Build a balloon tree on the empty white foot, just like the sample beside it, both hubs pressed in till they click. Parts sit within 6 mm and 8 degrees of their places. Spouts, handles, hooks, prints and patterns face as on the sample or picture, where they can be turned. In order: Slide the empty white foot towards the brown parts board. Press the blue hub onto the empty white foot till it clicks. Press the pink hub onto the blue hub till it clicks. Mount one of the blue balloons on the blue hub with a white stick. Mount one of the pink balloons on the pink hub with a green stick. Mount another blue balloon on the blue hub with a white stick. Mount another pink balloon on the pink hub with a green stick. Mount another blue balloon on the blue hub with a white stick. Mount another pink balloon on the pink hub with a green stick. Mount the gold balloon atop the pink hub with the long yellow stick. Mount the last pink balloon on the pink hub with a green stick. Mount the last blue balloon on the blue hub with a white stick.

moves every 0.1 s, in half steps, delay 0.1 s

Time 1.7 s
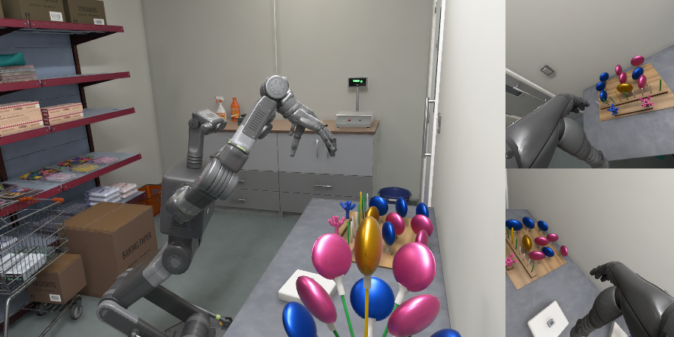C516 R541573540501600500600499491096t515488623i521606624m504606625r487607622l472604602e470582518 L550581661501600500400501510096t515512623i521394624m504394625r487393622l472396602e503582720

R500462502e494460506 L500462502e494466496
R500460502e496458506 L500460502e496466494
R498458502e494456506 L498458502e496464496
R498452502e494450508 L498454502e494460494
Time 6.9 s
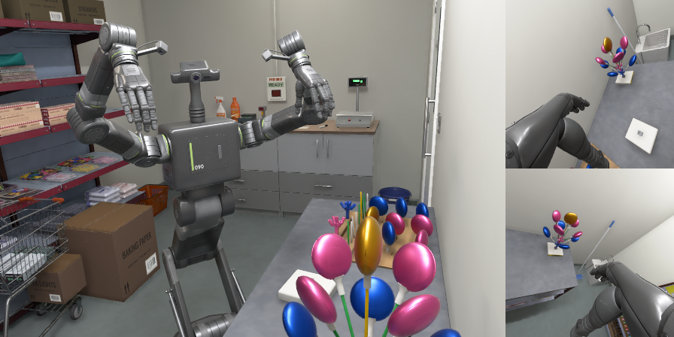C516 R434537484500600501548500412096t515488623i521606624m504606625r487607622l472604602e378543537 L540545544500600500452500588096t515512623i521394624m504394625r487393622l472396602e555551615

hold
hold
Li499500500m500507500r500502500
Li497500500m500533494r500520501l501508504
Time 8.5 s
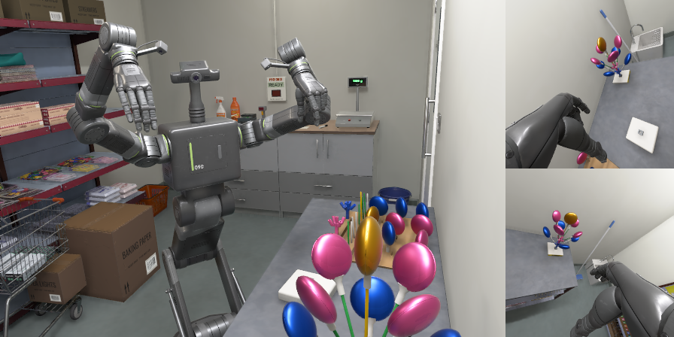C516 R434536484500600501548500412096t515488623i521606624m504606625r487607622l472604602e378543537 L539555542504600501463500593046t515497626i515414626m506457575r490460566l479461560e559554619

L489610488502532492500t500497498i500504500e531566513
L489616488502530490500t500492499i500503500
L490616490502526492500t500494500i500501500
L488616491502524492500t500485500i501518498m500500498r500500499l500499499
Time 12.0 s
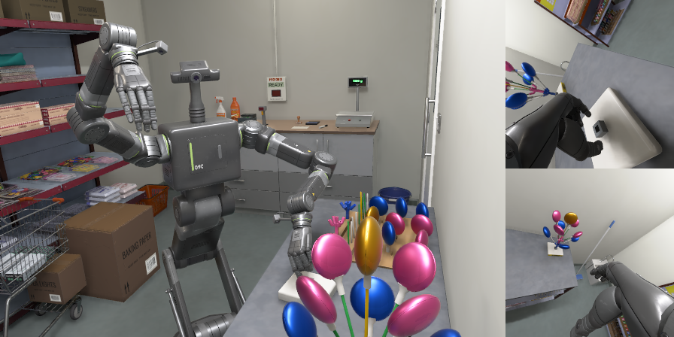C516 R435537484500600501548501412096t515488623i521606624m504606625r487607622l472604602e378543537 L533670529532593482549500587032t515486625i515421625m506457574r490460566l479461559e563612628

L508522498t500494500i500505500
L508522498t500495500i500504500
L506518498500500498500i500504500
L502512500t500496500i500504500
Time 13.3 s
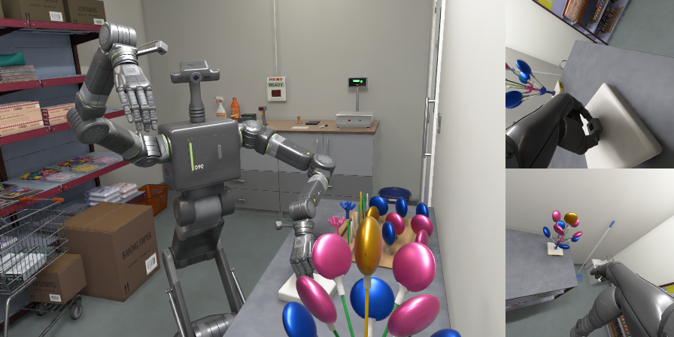C516 R435537483500600501548501412096t515488623i521606624m504606625r487607622l472604602e378543537 L535675528533593482549500587010t515471624i516435625m506457574r490460566l479460559e562614627

L498498508500502500500i505532485m500500497r500500497
L495496516500506500500m500500497l501500498
L491496528500512500500m500500497r500500497l501499498
L486498543500518502500m500500497l500499498
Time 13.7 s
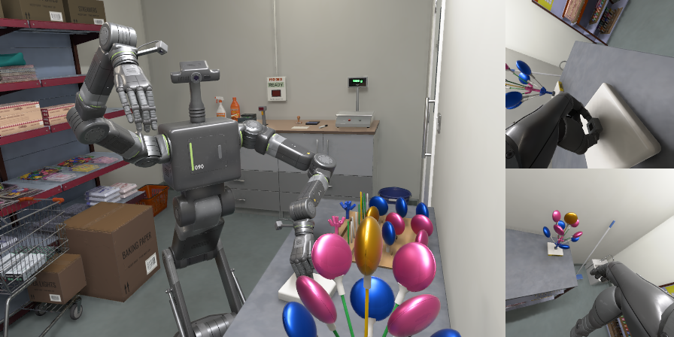C516 R435537483500600501548501412096t515488623i521606624m504606625r487607622l472604602e378543537 L535675529533593481551500586008t515468624i515434625m506457569r491460561l479460555e563614629

L479498557500522502500t504469486m500500497r500500497l500500498
L475498567500524500500m500500497l500500498
L473498571502524500500t503471487m500500497r499499498l500499498
L475498569502526500500i507536483m500499498r499499498e520480537
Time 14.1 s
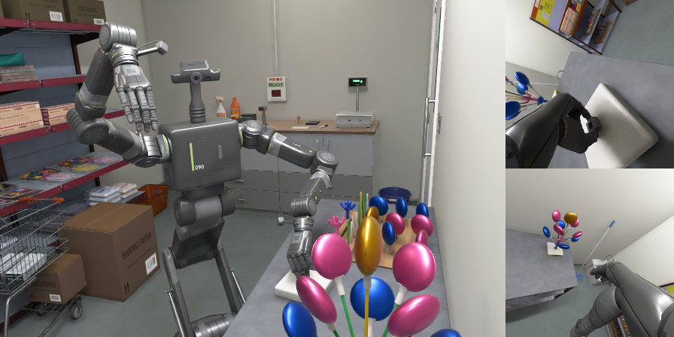C516 R435537483500600501548501412096t515488623i521606624m504606625r487607622l472604602e377543537 L532675537530592476562501578007t516466624i515432626m506457565r491460558l479460552e567612637

L477498563502524502500e520476533
L481498555502522502500
L484498545502516502500t501472487i507536484m500499499r500498499l500499499
L486498537502514500500
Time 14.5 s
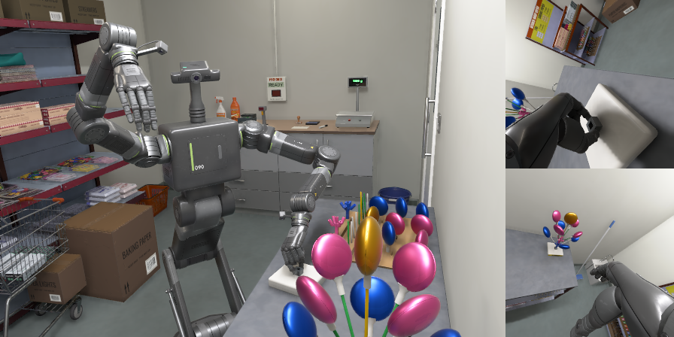C516 R435537483500600501548501412096t515488623i521606624m504606625r487607622l472604602e378543537 L528675547526592472573500569007t517467624i515432626m506456564r490459557l478459551e570608643

L489498527
hold
hold
L494498510t500472488
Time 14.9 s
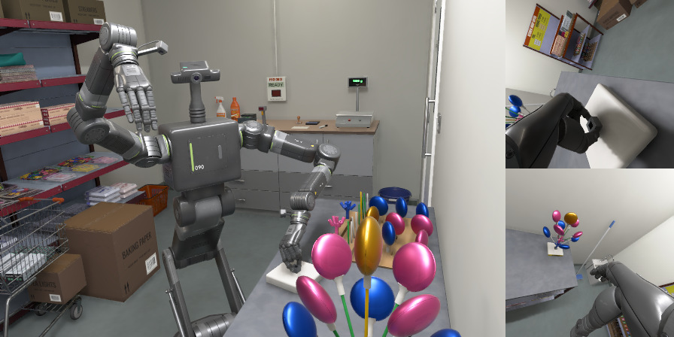C516 R435537483500600501548501412096t515488623i521606624m504606625r487607622l472604602e378543537 L527675550525592471575500566008t517467623i515432626m506455563r490457556l478458551e570608644

hold
Lt499478491i505528489
L500498504t500492498i502510498
L502498502500500500500t500501500i500499500
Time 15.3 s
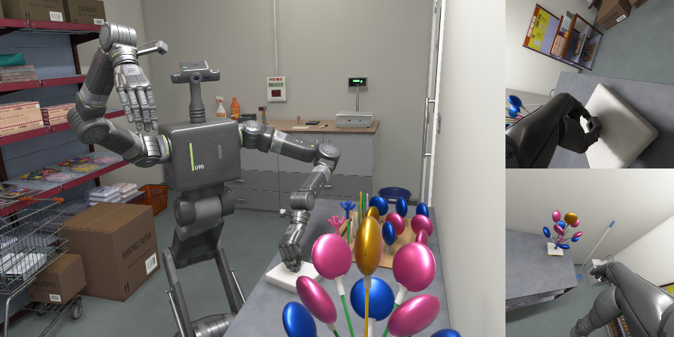C516 R435536484500600501548501412096t515488623i521606624m504606625r487607622l472604602e378543537 L527675550525593472576500565008t517467624i515432626m506455563r490457556l478458551e570608644

L502498500i500499500
L502496500t500501500i500499500
L498484504t500502500i500499500
L495470512t499507500i500495500m500501502r500501501l500501501
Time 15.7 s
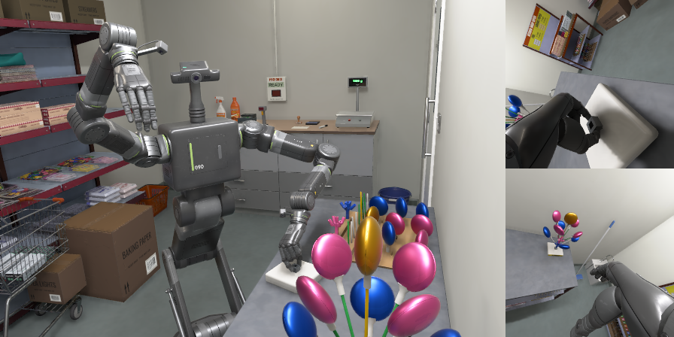C516 R435536484500600501548500412096t515488623i521606624m504606625r487607622l472604602e378543537 L527675550525593472576500566012t518469624i514430626m506455563r490457556l478458551e570607644

L495452524502496504500t498510500i500493499m500501505r500503503l501503503
L504444538504494506500i501496499m500502507r500502506l501503504
L525448561509490512500i501501499m500501507l500501505
L544458580511488513500t499502500i500503500m500500506r500500503l500500503
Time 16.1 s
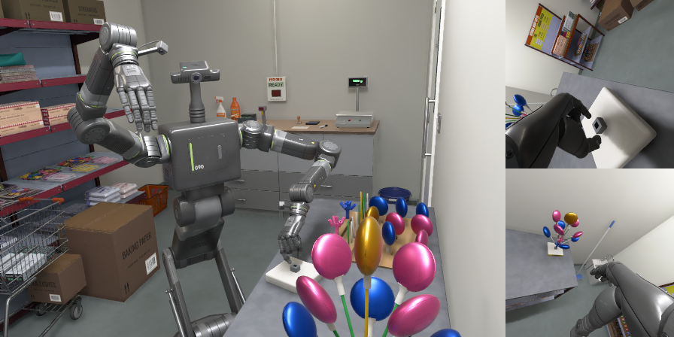C516 R435537484500600501548501412096t515488623i521606624m504606625r487607622l472604602e378543537 L527666555523594474574501568023t516478624i515424625m506457569r490460561l479461554e573602651

L559466593511488513500r500500502
L563470597509490512500r500500502l500500502
L565472597509490512500m500500501r500500502
L567474595508490510500r500500502
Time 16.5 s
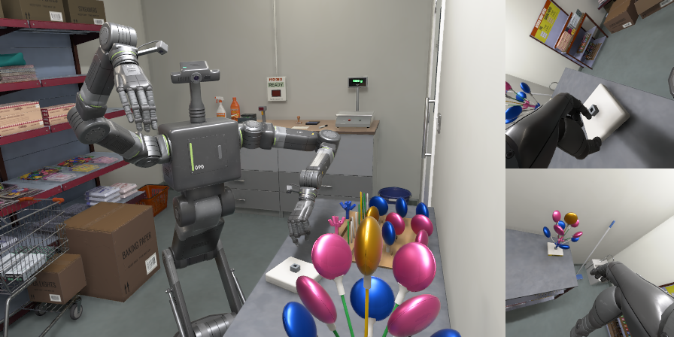C516 R435536484500600501548501412096t515488623i521606624m504606625r487607622l472604602e378543537 L538660574517597481568502573023t515480624i515426625m506457573r490460564l478461558e574594672

L567478597510492510500r500500502l501500501
L567482597510492510500l501500501
L565482595508492510500
L569482595508492508500
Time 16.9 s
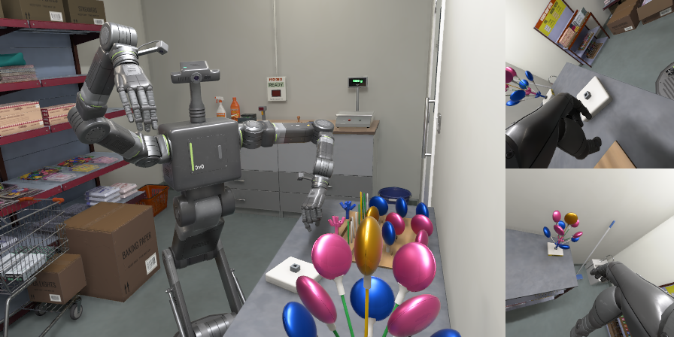C516 R435536484500600501548501412096t515488623i521606624m504606625r487607622l472604602e378543537 L551656592511599488564502577023t515480624i515426625m506457574r490460566l479461559e570586691

L569482595508492508500
L567484595508492508500
L567486595508492508500
L567488595508492508500e465478554
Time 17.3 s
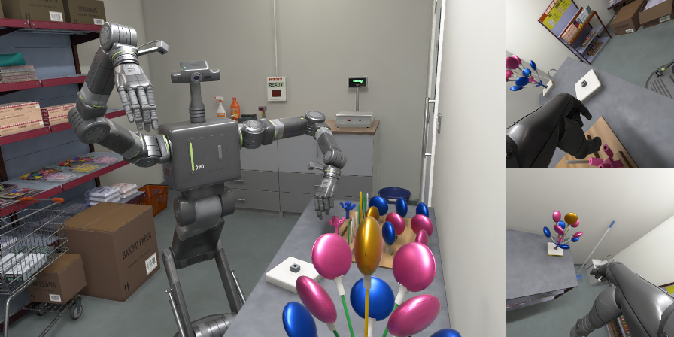C516 R435536484500600501548500412096t515488623i521606624m504606625r487607622l472604602e378543537 L563653609507599493559502580023t515480624i515426625m506457574r490460566l479461559e564580702

L569488595508492508500e466486548
L569490595508492508500
L569492595506494506500
L569494595506496504500
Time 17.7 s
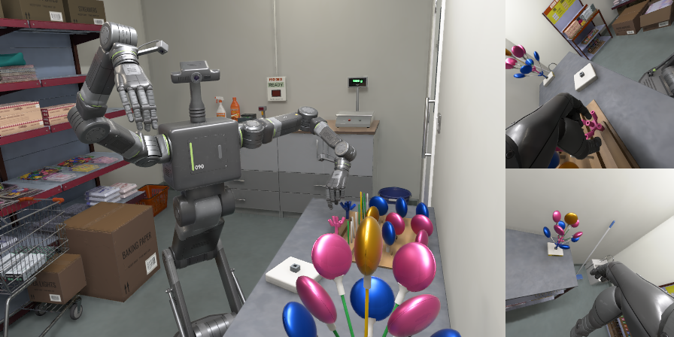C516 R435536484500600500548500412096t515488623i521606624m504606625r487607622l472604602e378543537 L577651630501600498554501584023t515480624i515426625m506457574r490460566l479461559e557576712

L567496593504498502500
L564500589
L554506575
L543510560
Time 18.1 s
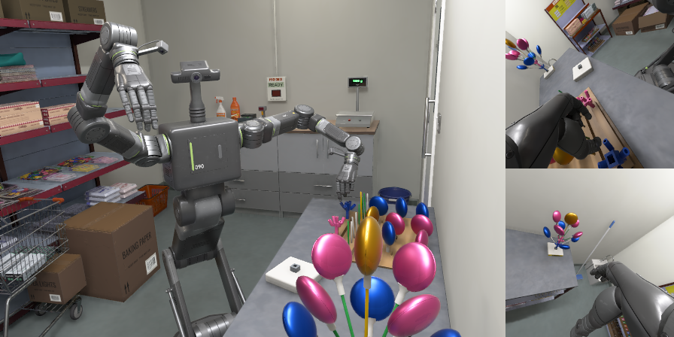C516 R435536484500600500548500412096t515488623i521606624m504606625r487607622l472604602e378543537 L590651648500600500553500585023t515480624i515426625m506457574r490460566l479461559e554575715

L526516537
L515518519
hold
L500504500
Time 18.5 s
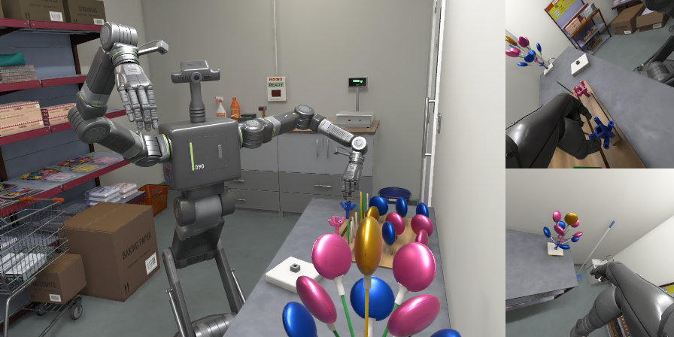C516 R435536484500600500548500412096t515488623i521606624m504606625r487607622l472604602e378543537 L595654655500600500553500585023t515480624i515426625m506457574r490460566l479461559e555576715

hold
hold
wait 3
L496498496
hold
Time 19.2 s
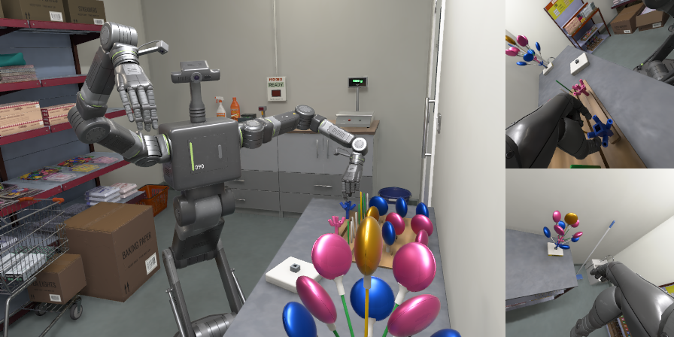C516 R435536484500600500548500412096t515488623i521606624m504606625r487607622l472604602e378543537 L595655655500600500553500585023t515480624i515426625m506457574r490460566l479461559e555576714

hold
hold
L498502498t499498500i500502500
L498506498498498500500t499496500i500505500
L498514496t500496500
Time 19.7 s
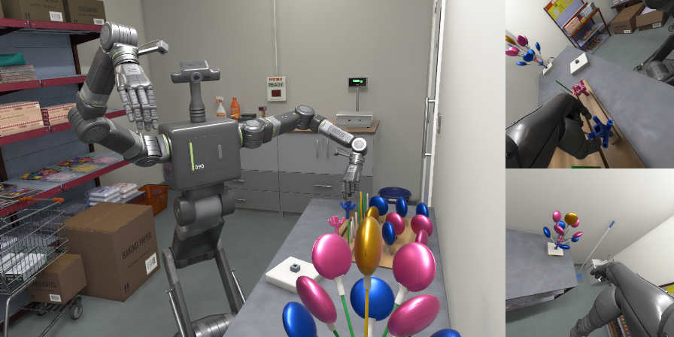C516 R435536484500600500548500412096t515488623i521606624m504606625r487607622l472604602e378543537 L595655655500600500553500585021t515479624i515427625m506457574r490460566l479461559e555576714

L500518498t500496500i500505500
L498520498t500500501i500501500
L498520500t501495499i501506499r500500499
L498514498t500499500i500501500r500500501
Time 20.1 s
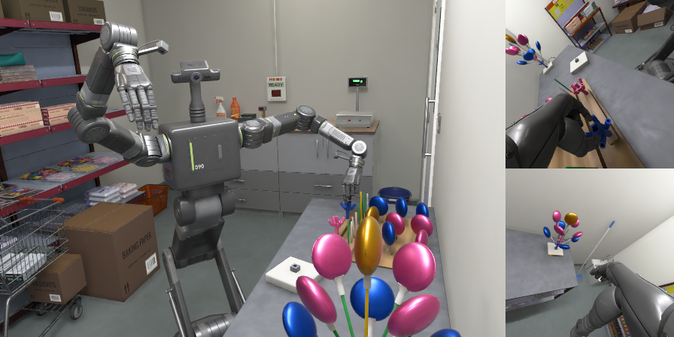C516 R435536484500600500548500412096t515488623i521606624m504606625r487607622l472604602e378543537 L595659655500600499553501585016t515475624i515432625m506457574r490460566l479461559e556576713

L498508498t501494499i501506499r499500500
Lt501486496i502513496m500500497r500500498l500500498
Lt500498500i500502500m500499500r500500499l500501500
Lt500492498i500508498m500500499r500500498l500500499
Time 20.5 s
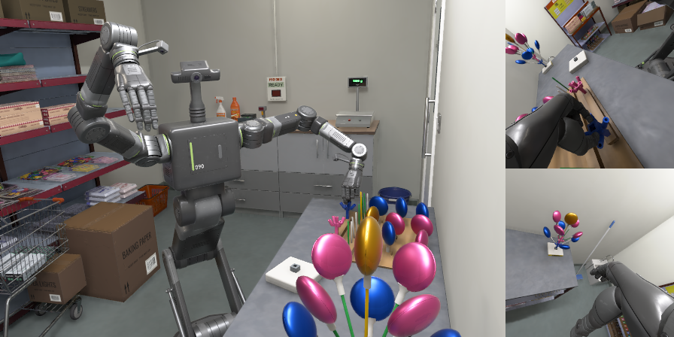C516 R435536484500600500548500412096t515488623i521606624m504606625r487607622l472604602e378543537 L595661655500600499553501585008t516470623i516437624m506457572r490460565l479461558e556577713

Lt501487496i502513496m500500497r500500497l501500497
Lt501491497i501509497l501499497
Lt501486496i502514495m500500497r500500497
Lt502480493i503520492m500500497r500500497l500499498
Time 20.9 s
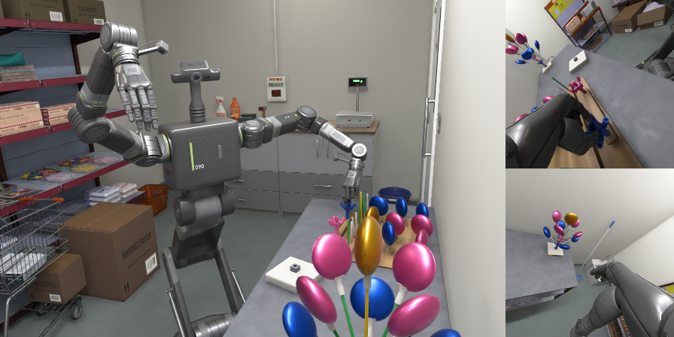C516 R435536484500600500548500412096t515488623i521606624m504606625r487607622l472604602e378543537 L595661655500600499553501585007t515469623i516437625m507456570r490460562l479460556e556577713

Lt502479493m500500497l500500498
Lt503478492i504521492m500500497r500499497l500500498
Lm500500497l500499498
Lm500500497r500499498l500499498
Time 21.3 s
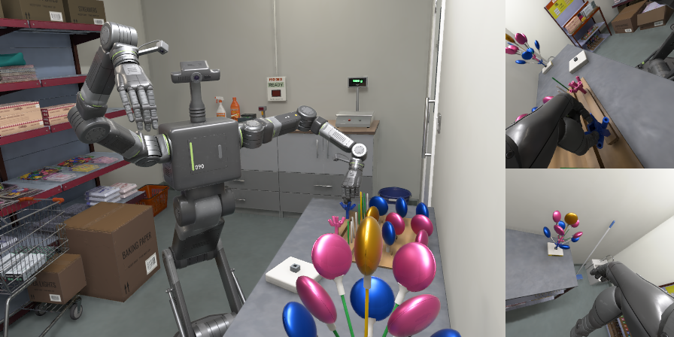C516 R435536484500600500548500412096t515488623i521606624m504606625r487607622l472604602e378543537 L595661655500600499553501585007t516469623i517438624m507456566r490460559l479460553e556577713

Li502522491m500499498r500499498
L498494498
L498482498
L498468498i504522492m500499499r499498499l500499499
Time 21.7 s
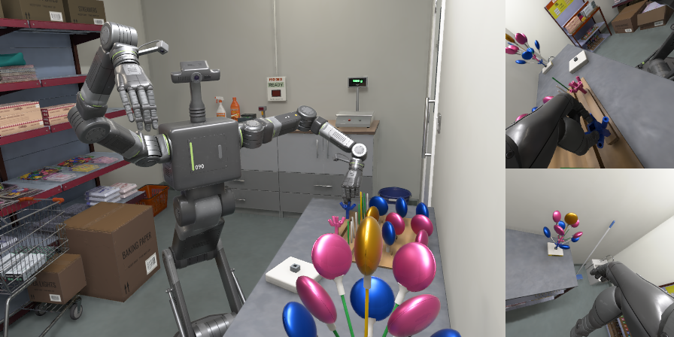C516 R435536484500600500548500412096t515488623i521606624m504606625r487607622l472604602e378543537 L595661655500600499553501585007t516469623i515438624m507456563r490458556l478459551e556576713

L490452494500502500500
L477444487
L451444472500504500500
L428452455502504500500
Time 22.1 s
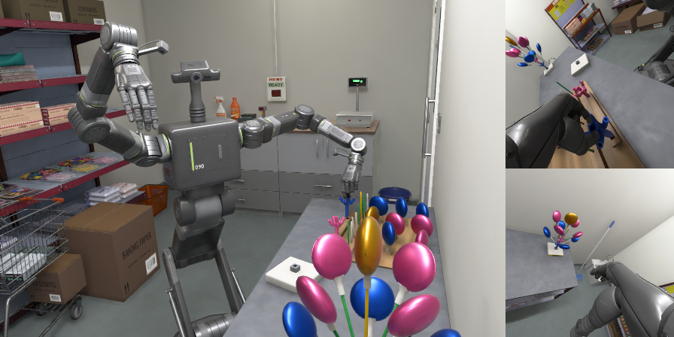C516 R435536484500600500548500412096t515488623i521606624m504606625r487607622l472604602e378543537 L592652653500600499553501584007t516469623i516438625m507455562r490457556l478458551e552574717

L413460442500504500500
L407466432500504500500
L408470428500504500500
L410474424500504502500
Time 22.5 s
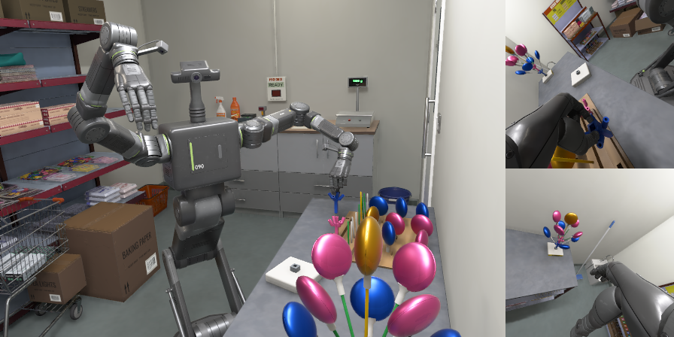C516 R435536484500600500548500412096t515488623i521606624m504606625r487607622l472604602e378543537 L576645642501600500556500583007t516469623i516438625m507455562r489457556l478458551e550571719

L412476420500504502500
L414478416498504502500
L418480414498504500500
L422484412t501478493
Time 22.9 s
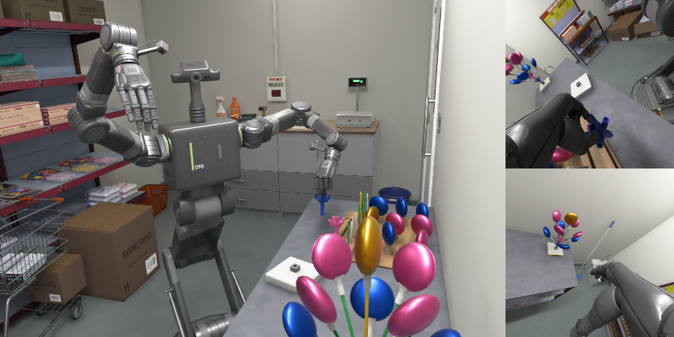C516 R435536484500600500548500412096t515488623i521606624m504606625r487607622l472604602e378543537 L559640627500600500558500581007t516469623i516438625m507455562r489457556l478458551e555572714

L425486407500502500500
L427488405500502502500
L433490401500504500500
L437494399498504500500
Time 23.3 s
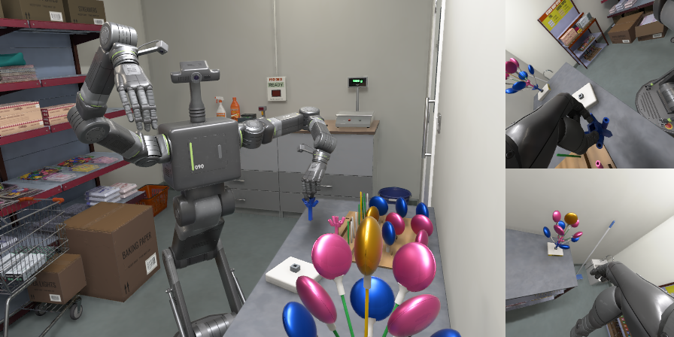C516 R435536484500600500548500412096t515488623i521606624m504606625r487607622l472604602e378543537 L545638609500600500560500580007t515469624i516438625m507455562r489457556l478458551e565580700

L443496395
L447498392498502500500e540550376
L451502392500502500500e532542374
L457506390500504500500e522536373
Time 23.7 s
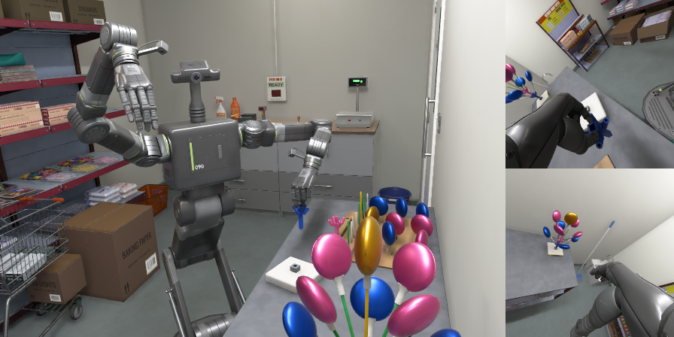C516 R435536484500600500548500412096t515488623i521606624m504606625r487607622l472604602e378543537 L534638588500600500562500579007t515469624i516438625m507455562r489457556l478458551e574590677

L463510390e510534375
L469514387
L477518393
L485522399
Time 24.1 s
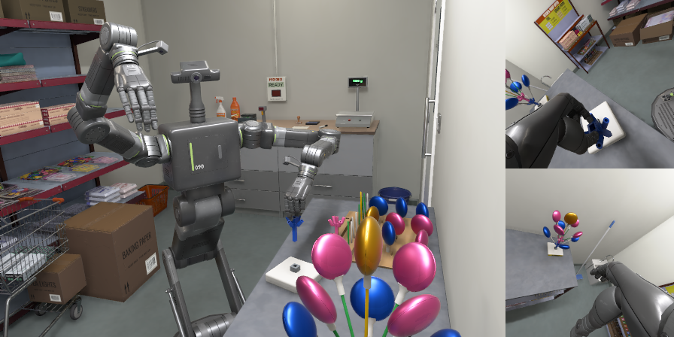C516 R435536484500600501548500412096t515488623i521606624m504606625r487607622l472604602e378543537 L528640566500600500563500578007t515469624i516438625m507455562r489457556l478458551e574596652

L494526414
L499528434
L502528462t503478492
L501524484
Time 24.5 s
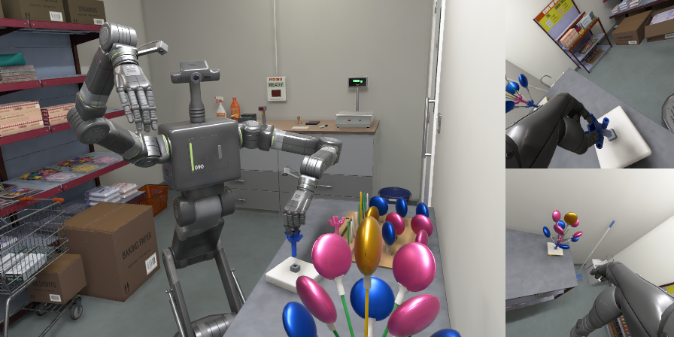C516 R435537483500600501548501412096t515488623i521606624m504606625r487607622l472604602e378543537 L526646550500600500563500578007t515469624i516438625m507455562r489457556l478458551e571600639

L502516498
hold
hold
hold
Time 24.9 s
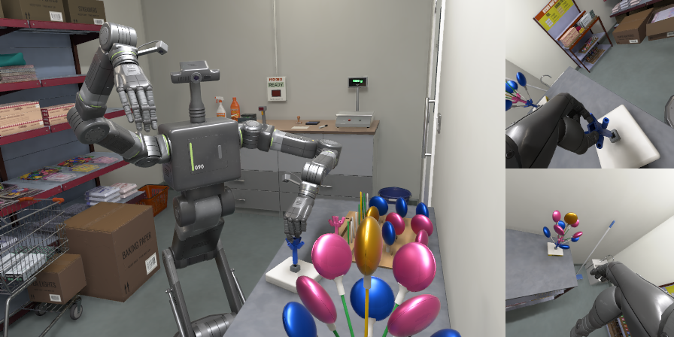C516 R435536484500600501548500412096t515488623i521606624m504606625r487607622l472604602e378543537 L527649549500600500563500578007t515469624i516438625m507455562r489457556l478458551e571601639

hold
hold
L500498504
L500498506
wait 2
